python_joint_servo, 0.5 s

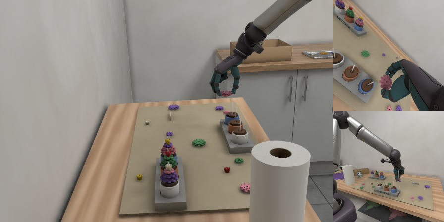R joints -11 28 -49 111 75 45 -96, 506 -147 149, 0 0 -100, 98 20 0, 40, tips 15 18 124, 23 73 125, 6 73 125, -10 42 56, -22 42 51. Torso joints 720. Base. Camera 623 1150 575, 8 -93 -36, -100 -6 -5
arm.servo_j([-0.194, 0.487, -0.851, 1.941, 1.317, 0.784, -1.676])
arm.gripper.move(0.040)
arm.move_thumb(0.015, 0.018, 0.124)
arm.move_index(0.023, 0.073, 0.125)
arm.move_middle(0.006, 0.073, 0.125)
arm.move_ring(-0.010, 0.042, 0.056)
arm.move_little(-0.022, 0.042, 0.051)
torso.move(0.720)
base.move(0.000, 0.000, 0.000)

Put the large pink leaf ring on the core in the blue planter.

arm.servo_j([-0.255, 0.411, -0.846, 2.027, 1.287, 0.745, -1.690])
arm.gripper.move(0.025)
arm.move_thumb(0.016, 0.030, 0.123)
arm.move_index(0.023, 0.069, 0.125)
arm.move_middle(0.006, 0.067, 0.124)
arm.move_ring(-0.010, 0.042, 0.057)
arm.move_little(-0.021, 0.042, 0.051)
